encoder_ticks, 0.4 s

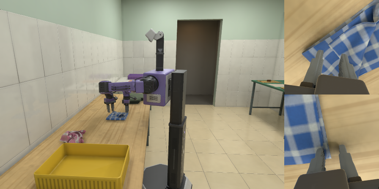R joints 62 49 97 114 -82 -101 79, 424 -155 20, 0 0 -100, 30 -95 0, 29. L joints 88 22 78 89 -63 -90 62, 499 31 74, -2 -4 -100, -51 -86 5, 32. Torso joints 738. Base. Camera -349 1407 616, 35 -90 -24, -93 -36 -1
2749,2601,3148,3341,1117,897,2946,29,3051,2300,2932,3060,1329,1029,2759,32,738,0,0,2048

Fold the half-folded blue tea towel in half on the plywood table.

2752,2602,3149,3344,1122,893,2949,29,3015,2277,2929,3024,1300,1043,2747,27,736,0,0,2048
